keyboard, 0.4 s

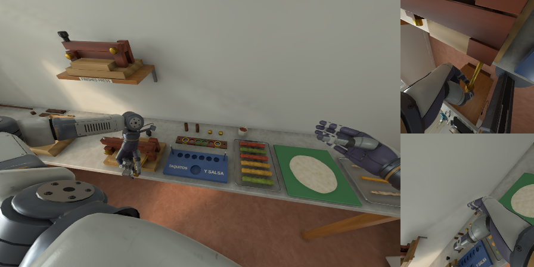R 351 266 273, -76 10 65, 65 27 71, 96, tips 15 -12 123, 21 106 124, 4 106 125, -13 107 122, -28 104 102. L -275 529 283, 35 54 -77, 76 -64 -11, 8, tips 15 -31 124, 16 -64 125, 6 -45 63, -10 -43 56, -22 -42 51. Base. Head 26 46. Camera 634, 0 71 70, 100 0 0

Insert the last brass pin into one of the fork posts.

L> w2 x8
